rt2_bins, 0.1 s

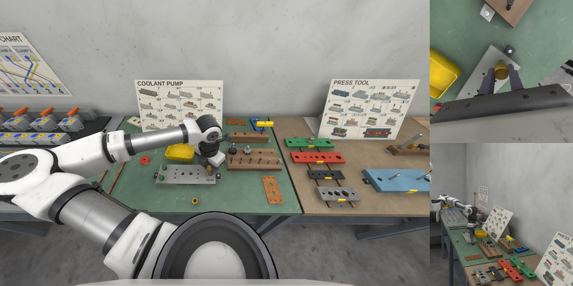R 557 20 66, 0 0 -100, -65 -76 0, 28. Base. Head 0 49. Camera 248 0 576, 66 0 -75, 0 -100 0

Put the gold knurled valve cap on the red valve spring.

0 128 128 128 128 128 82 255 128 128 128 128 128
